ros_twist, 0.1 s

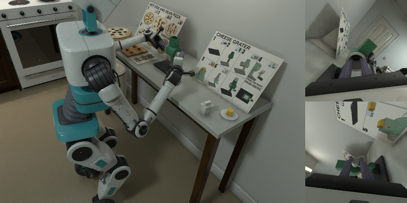R 581 63 136, 61 79 1, 0 1 -100, 30. L 563 151 135, 20 -98 0, -63 -13 77, 27. Base. Camera -81 -984 737, 34 72 -61, 92 -39 5

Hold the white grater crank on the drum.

right_twist: {linear: {x: 0.000, y: 0.000, z: 0.000}, angular: {x: 0.00, y: 0.00, z: 0.00}}
right_gripper: {position: 0.023}
left_twist: {linear: {x: 0.000, y: 0.000, z: 0.000}, angular: {x: 0.00, y: 0.00, z: 0.00}}
left_gripper: {position: 0.033}
cmd_vel: {linear: {x: 0.000, y: 0.000}, angular: {z: 0.00}}
